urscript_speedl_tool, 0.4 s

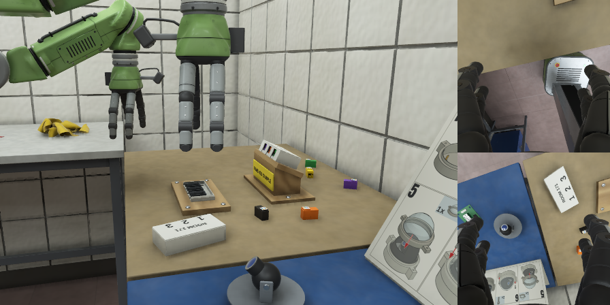R -33 93 515, 0 100 0, -1 0 100, 126, tips 18 -74 147, 18 74 147, -18 74 147, -18 -74 147. L -245 165 923, 0 100 0, 1 0 -100, 126, tips 18 74 147, 18 -74 147, -18 -74 147, -18 74 147. Base. Camera 303, 0 24 97, 100 -1 0

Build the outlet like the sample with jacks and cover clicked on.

speedl(in_tool([-0.002, 0.003, 0.001, 0.00, 0.00, 0.00]), a=5) # right
rq_move(0) # right
set_thumb([0.000, 0.000, 0.000]) # right
set_index([0.000, 0.000, 0.000]) # right
set_middle([0.000, 0.000, 0.000]) # right
set_ring([0.000, 0.000, 0.000]) # right
speedl(in_tool([0.001, -0.003, 0.002, 0.00, 0.00, 0.00]), a=5) # left
rq_move(0) # left
set_thumb([0.000, 0.000, 0.000]) # left
set_index([0.000, 0.000, 0.000]) # left
set_middle([0.000, 0.000, 0.000]) # left
set_ring([0.000, 0.000, 0.000]) # left
set_base([0.193, 0.235, -0.134])
